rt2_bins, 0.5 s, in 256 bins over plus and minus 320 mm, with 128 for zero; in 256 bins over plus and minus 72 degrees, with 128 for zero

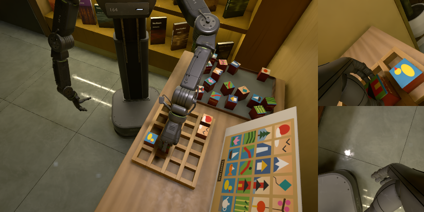R 180 -332 549, -40 68 -61, 43 -45 -78, 81, tips 13 -10 103, 18 89 104, 3 90 105, -11 90 102, -24 88 86. L 688 114 936, 0 0 -100, -87 50 0, 39, tips 12 -13 104, 20 -64 105, 5 -65 105, -9 -35 47, -18 -35 43. Base. Camera 992 21 1608, -58 10 -81, 12 99 4

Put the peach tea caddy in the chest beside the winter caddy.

0 128 128 128 128 128 128 0 128 128 128 128 128 128 128 128 128 128 128 128 128 128 128 128 128 123 128 128 128 179 128 128 128 128 128 128 128 128 128 128 128 128 128 128 128 128 128 128
